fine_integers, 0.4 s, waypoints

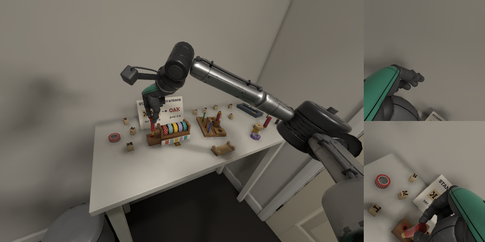R 568 -126 140, 0 0 -100, 97 22 0, 4, tips 15 34 124, 16 60 125, 6 45 63, -10 42 56, -22 42 51. L 455 80 413, 55 -78 -32, -80 -60 9, 96, tips 15 12 123, 21 -106 124, 4 -106 125, -13 -107 122, -28 -104 102. Base. Head -25 21. Camera 198 -39 385, 73 -40 -55, -41 -91 11
56849,-12614,13954,19587,24562,-52,363,1492,3414,12397,1592,6038,12521,641,4517,6342,-967,4227,5649,-2185,4185,5097,45472,8002,41345,19609,-9046,13472,9600,1503,1196,12310,2112,-10565,12424,398,-10618,12530,-1257,-10689,12154,-2816,-10436,10223,0,0,0,-4359,3582

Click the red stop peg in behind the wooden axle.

59699,-12045,11264,19246,24697,-25,0,1793,5674,11531,1951,3855,11625,635,4466,6361,-981,4164,5691,-2125,4103,5158,45467,7983,41344,19597,-9053,13473,9600,1502,1195,12310,2112,-10563,12425,398,-10616,12531,-1257,-10692,12153,-2816,-10435,10223,1,-4,-1,-4381,3572
